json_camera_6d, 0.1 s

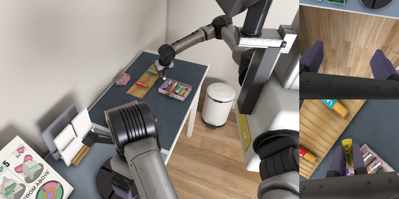R 74 -156 1282, -9 51 86, 94 -25 24, 17. L -33 173 503, 0 73 69, 47 -61 64, 94. Base. Camera 834, -1 -73 -68
{"right": {"position": [0.074, -0.156, 1.282], "rotation": [-0.334, -0.825, 0.457, 0.938, -0.245, 0.244], "gripper": 0.017}, "left": {"position": [-0.033, 0.173, 0.503], "rotation": [-0.884, -0.322, 0.338, 0.467, -0.607, 0.643], "gripper": 0.094}, "base": [0.000, 0.000, 0.000]}

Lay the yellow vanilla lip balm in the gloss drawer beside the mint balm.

{"right": {"position": [0.091, -0.147, 1.273], "rotation": [-0.192, -0.852, 0.487, 0.981, -0.148, 0.128], "gripper": 0.011}, "left": {"position": [-0.033, 0.173, 0.503], "rotation": [-0.884, -0.322, 0.338, 0.467, -0.607, 0.643], "gripper": 0.094}, "base": [0.000, 0.000, 0.000]}
